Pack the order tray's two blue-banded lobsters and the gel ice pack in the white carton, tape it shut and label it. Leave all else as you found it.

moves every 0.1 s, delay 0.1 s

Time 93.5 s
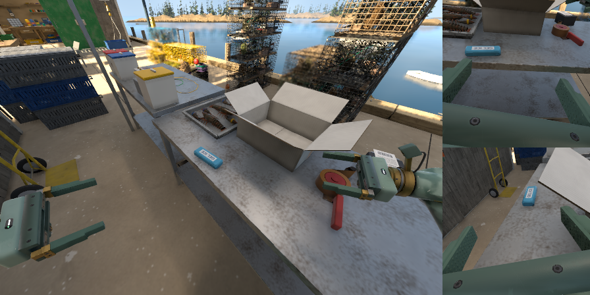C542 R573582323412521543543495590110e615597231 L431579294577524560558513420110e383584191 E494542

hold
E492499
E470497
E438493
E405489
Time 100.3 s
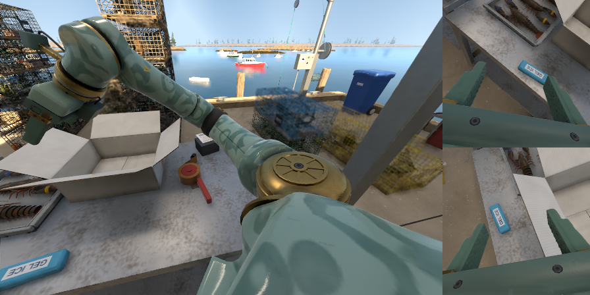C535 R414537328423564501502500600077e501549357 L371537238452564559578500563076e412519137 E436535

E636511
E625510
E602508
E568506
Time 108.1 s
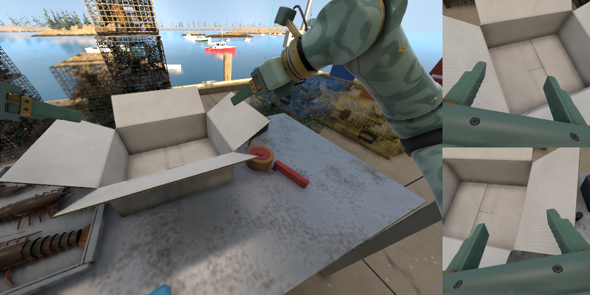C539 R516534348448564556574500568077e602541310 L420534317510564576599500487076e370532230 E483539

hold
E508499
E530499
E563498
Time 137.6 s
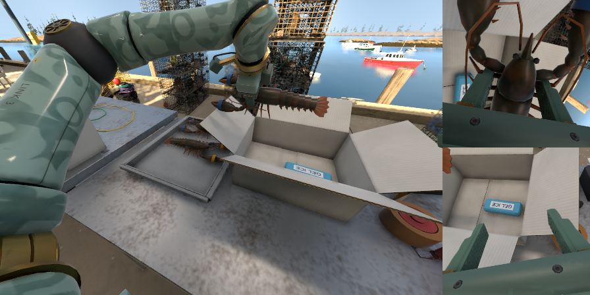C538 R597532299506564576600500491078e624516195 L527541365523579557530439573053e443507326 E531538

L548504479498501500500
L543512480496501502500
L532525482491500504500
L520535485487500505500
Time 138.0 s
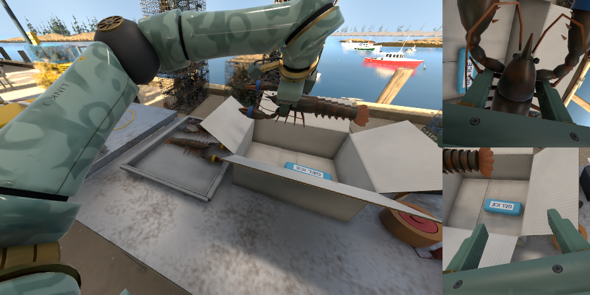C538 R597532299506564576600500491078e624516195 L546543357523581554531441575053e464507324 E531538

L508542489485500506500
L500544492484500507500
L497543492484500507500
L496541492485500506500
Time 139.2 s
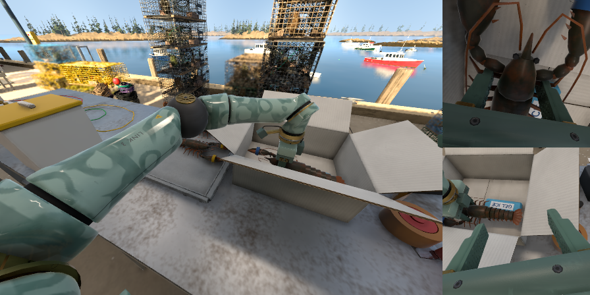C538 R597532299506564576600500492078e624516195 L551598345500600501539499592053e481537325 E531538

L499519499
L499518499
L500511499
L500504500500500500515
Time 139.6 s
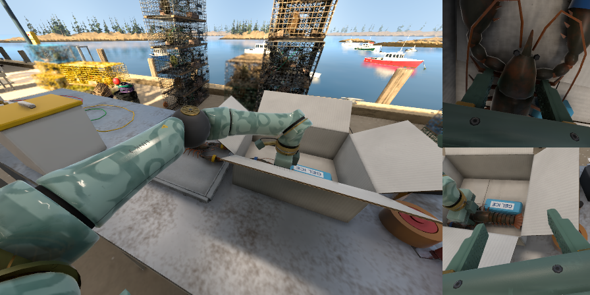C538 R597532299506564576600500492078e624516195 L551608345500600500539500592053e482543325 E531538

hold
hold
hold
hold
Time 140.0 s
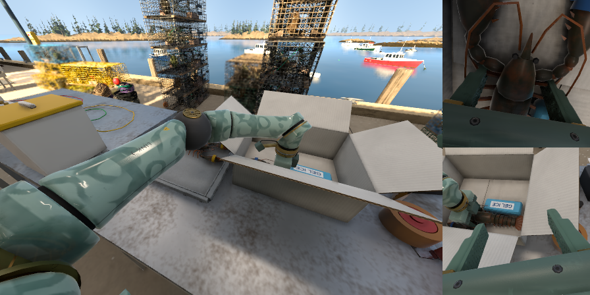C538 R597532299506564576600500492078e624516195 L551609345500600500539500592068e482544325 E531538

hold
L500479499
L500458499
L499450500502500499500
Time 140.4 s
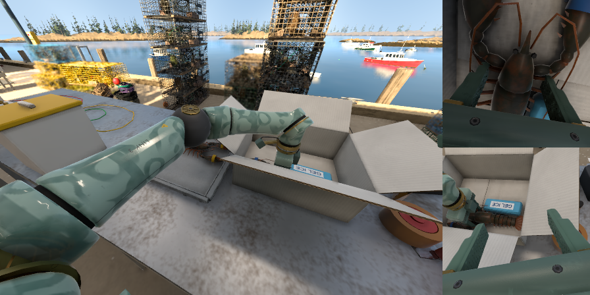C538 R597532299506564576600500492078e624516195 L551603345500600500539500592068e482542325 E531538

L498452502504500498500
L498454505509500496500
L497456507513500495500
L496458507514500494500
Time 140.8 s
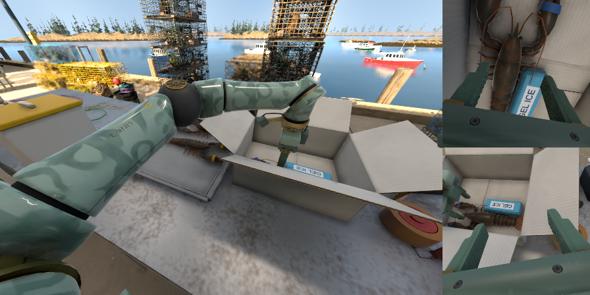C538 R597532299506564576600500492078e624516195 L550583347505599510538489592068e478529326 E531538

L496460508515500494500
L497461509515500494500
L497461508515500494500
L496460508515500493500
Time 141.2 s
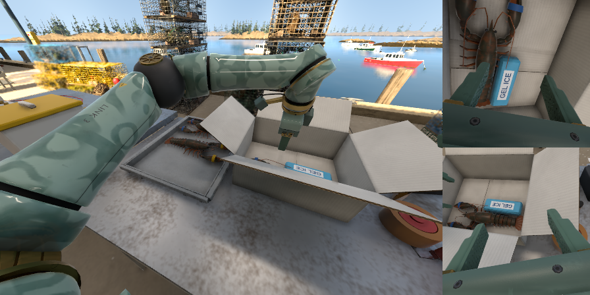C538 R597532299506564576600500492078e624516195 L549565351513594532536465586068e470519326 E531538

Re500500500 L496460508515500493500e485477496
L496459508515500494500
L496462507514500494500
L498477504509500496500
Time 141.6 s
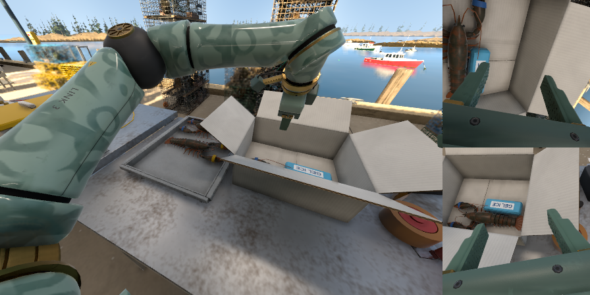C538 R597532299506564576600500492078e624516195 L547548354522582553532443576068e464509325 E531538

L499492501
hold
hold
B500501499
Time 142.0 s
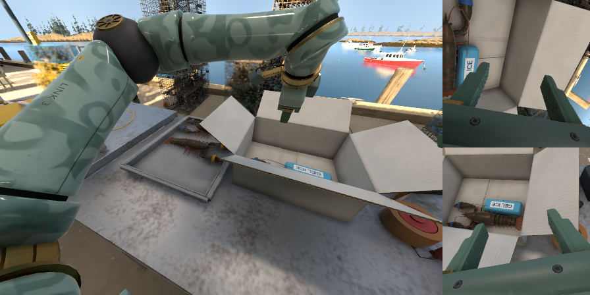C538 R597532299506564576600500492078e624516195 L547544355524579557530438573068e461507324 E531538

B500505490
B500512474
B500520457
B501527445
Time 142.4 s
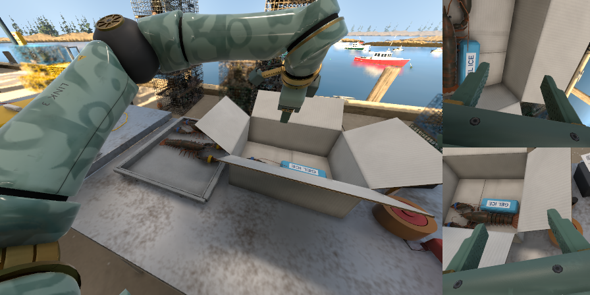C538 R597532299506564576600500492078e625516197 L547544355524579557530438573068e460507323 E531538

B501531438
B501531437
B501528442
B501522453
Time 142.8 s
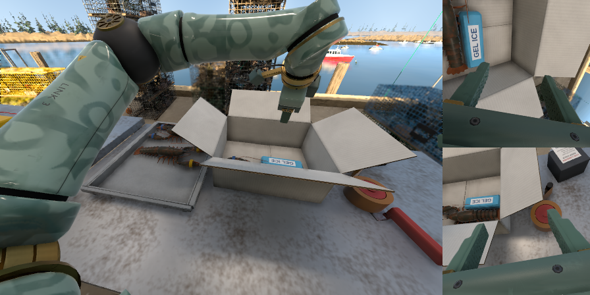C538 R597532299506564576600500492078e625516197 L547544355524579557530438573068e460507323 E531538

B501515469
B500507487
hold
hold
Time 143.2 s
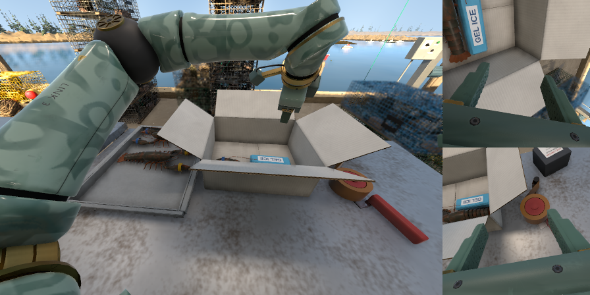C538 R597532299506564576600500492078e624516195 L547545355524579557530438573068e462507324 E531538

hold
hold
hold
hold
L475499508499498500500
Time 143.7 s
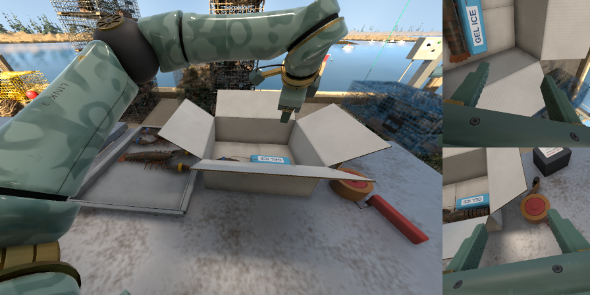C538 R597532299506564576600500492078e624516195 L547544355524579557530438573068e462507324 E531538

L450500517497497501500
L439500521497497501500
L440500520497496501500
L442500520497496501500
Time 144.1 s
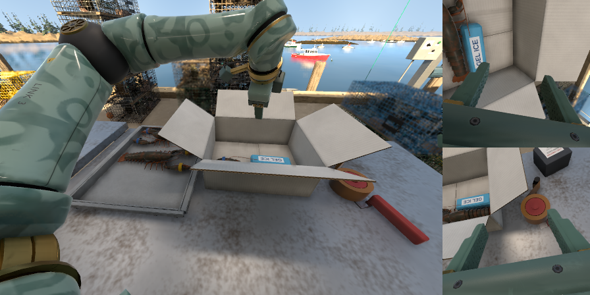C538 R597532299506564576600500492078e624516195 L527545362521581555528441576068e446508326 E531538

L441500520496496501500
L440500520496496501500
L440500520497496502500e458507491
L440499520497496502500e459507488
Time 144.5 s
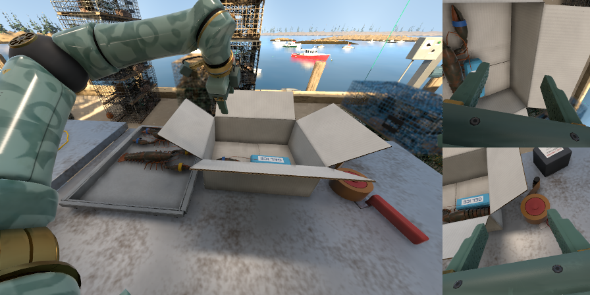C538 R597532299506564576600500492078e624516195 L504545369518583552524445580068e425512325 E531538

L441500520497496501500e463509488
L441500520497496501500
L441500520497496501500
L442501520497496502500
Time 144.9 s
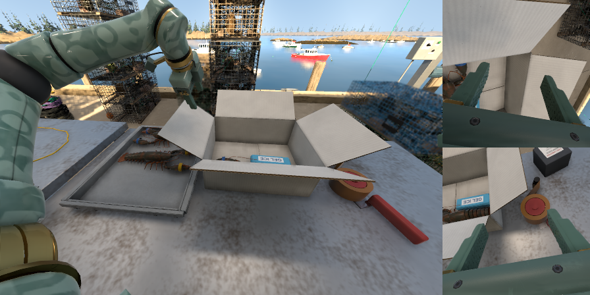C538 R597532299506564576600500492078e624516195 L478545378514586549521449584068e408516320 E531538

L442503520497496502500
L444514519497496502500
L448525517497496501503
L454536515496496501500
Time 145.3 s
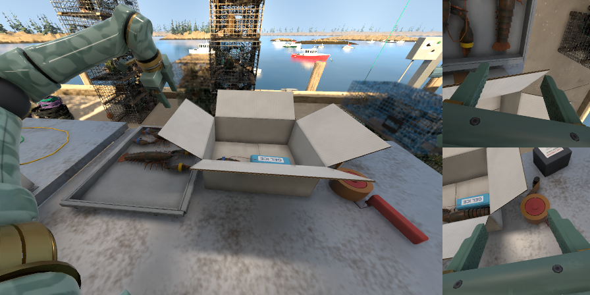C538 R597532299506564576600500492078e624516195 L451550387509589545517454587069e398523315 E531538

L459543513497496502500
L463548512497496502500
L466550511497496501500
L468550510497496501500
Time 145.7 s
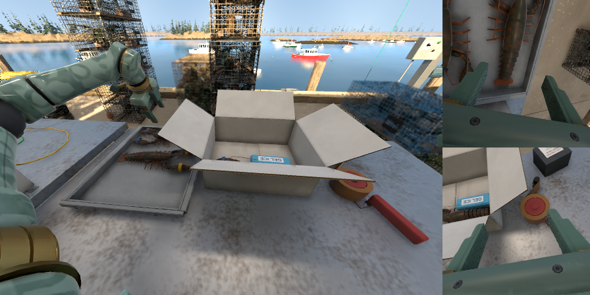C538 R597532299506564576600500492078e624516195 L433569393506592540512460591071e391531312 E531538

L470546509498496501500
L482528505
L494508501
L500499499500500500500
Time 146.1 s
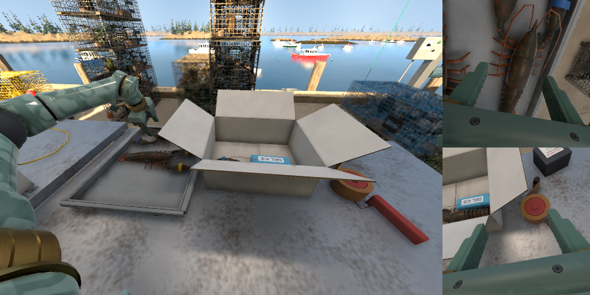C538 R597532299506564576600500492078e624516195 L423585396503593538509462592071e390537311 E531538

hold
hold
L501499499 B499501500
L503499498e500496502 B498504499
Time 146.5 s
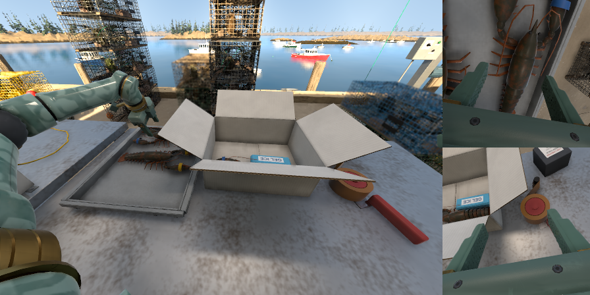C538 R597532299506564576600500492078e624516195 L423585396503593537509463592071e389537311 E531538

L504499498500499500500 B497507497
L505499499 B495509497
L507500498 B494511497
L508499497500499500500 B494512496
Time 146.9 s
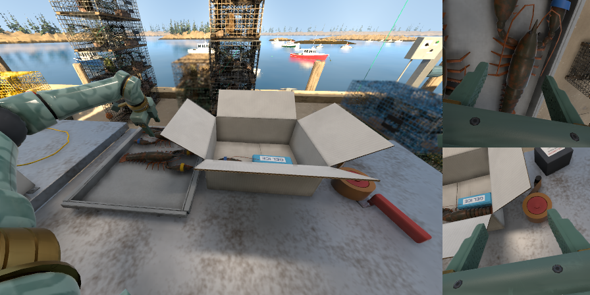C538 R597532299506564576600500492078e624516195 L425585396503593537508463592071e390535311 E531538

L508499497 B494512495
L508499497 B494512496
L507499497 B495511497
L505500498500499500500 B495509497
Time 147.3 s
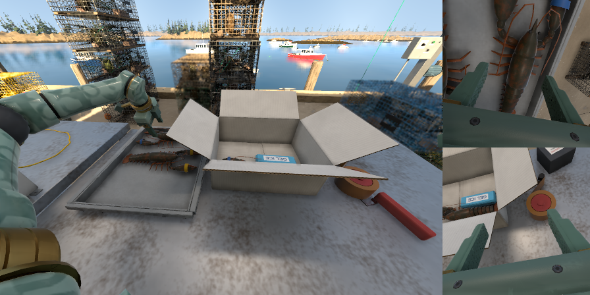C538 R597532299506564576600500492078e624516195 L429585395502593537507463592071e391535312 E531538

L504500499 B496507498
L504499498 B498504498
hold
hold
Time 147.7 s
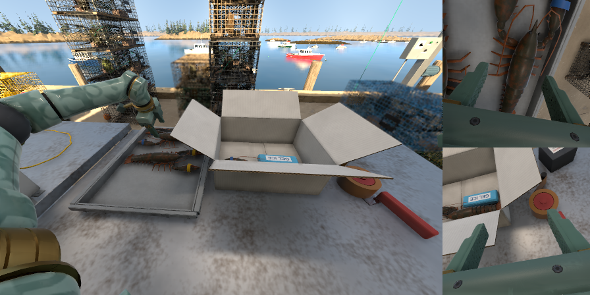C538 R597532299506564576600500492078e624516195 L431585394502593537506463593071e391535312 E531538

L500499500
hold
hold
hold
L498511510492500501500
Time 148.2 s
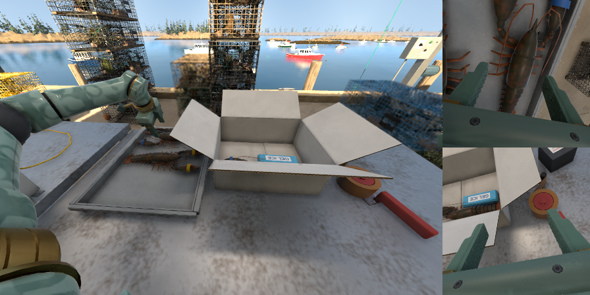C538 R597532299506564576600500492078e624516195 L431585394502593537506463593071e391535312 E531538

L497522521485500501500
L498526524483500501500
L497524521485500501500
L498523516489500500500
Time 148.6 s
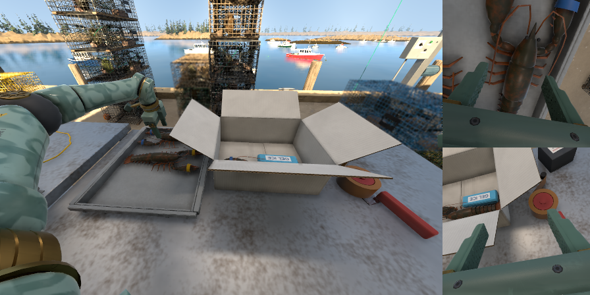C538 R597532299506564576600500491078e624516195 L430593401501598520507480598071e404533322 E531538

L500526510493500500500
L500527504
L499525501
L498516500
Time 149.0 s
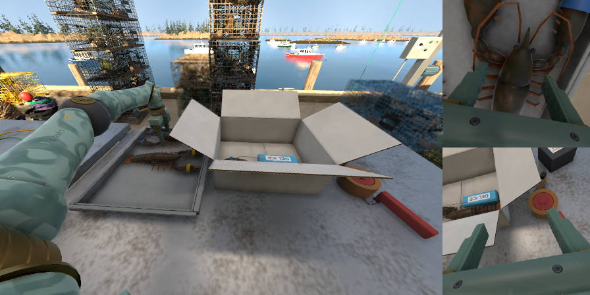C538 R597532299506564576600500492078e624516195 L429604406501600508507492599071e421540330 E531538

L500507500500500500500
hold
hold
hold
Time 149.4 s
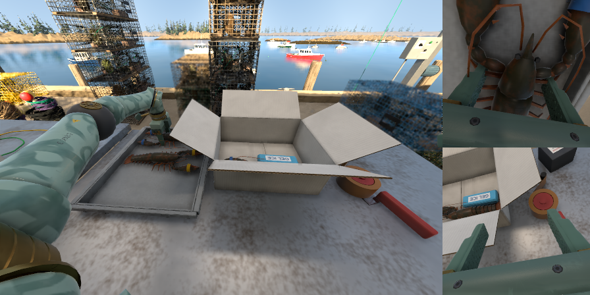C538 R597532299506564576600500492078e624516195 L429608406501600507507493599071e422542331 E531538

L500502500501500500492
hold
L500502500501500500492
L500502501501500500492
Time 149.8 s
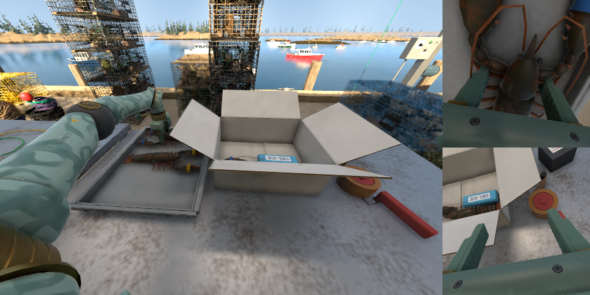C538 R597532299506564576600500492078e624516195 L429608406500600507507493599063e422542331 E531538

hold
L500501502500500500492
hold
L500502501501500500492
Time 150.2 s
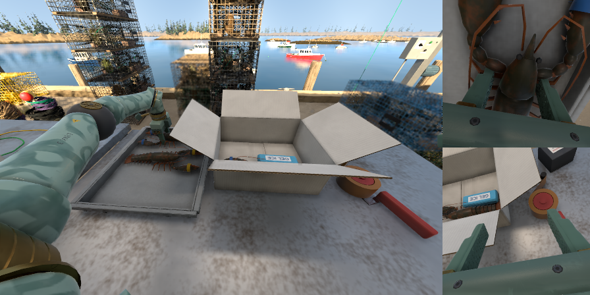C538 R597532299506564576600500492078e624516195 L429608406500600507507493600052e422542331 E531538

hold
hold
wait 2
L500489501
L499477501
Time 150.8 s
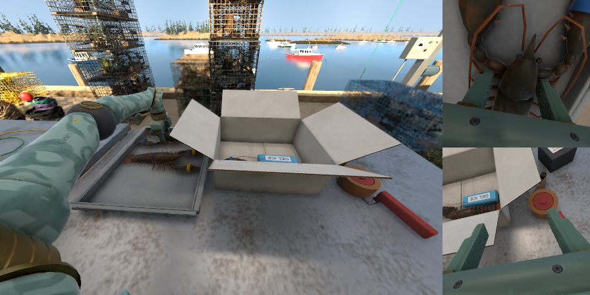C538 R597532299506564576600500492078e624516195 L429608406500600507507493600052e422542331 E531538

L498467499
L496462496503500500500
L491462494506500499500
L486464491508500499500
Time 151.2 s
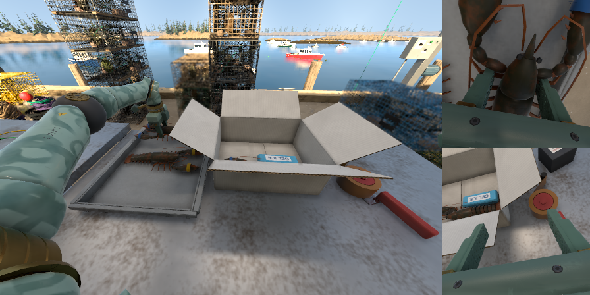C538 R597532299506564576600500492078e624516195 L429599406500600508507492599052e418536329 E531538

L483464489511500499500
L482464488512499499500
L481465487512499498500
L481465487512500498500
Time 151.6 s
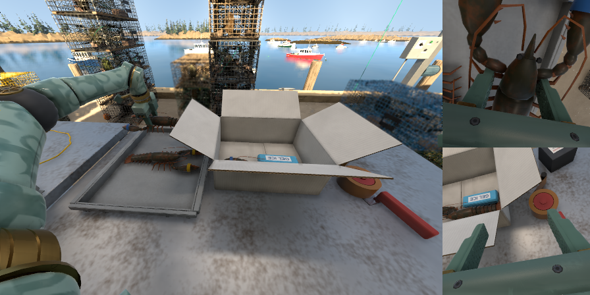C538 R597532299506564576600500492078e624516195 L422584402501597523507477597052e400531318 E531538

L480464487513500499500
L481466488512500499500
L489478493507500499500
hold
